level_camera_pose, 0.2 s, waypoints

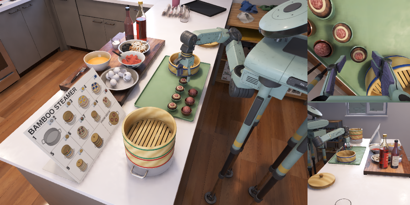R 188 743 1028, 0 100 0, -55 0 83, 70. Base. Camera 809, 0 68 73, 100 0 0
R547686507500600500445500583070 B500500500

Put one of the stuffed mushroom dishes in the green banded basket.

R547694507499600500445500583050 B499500500
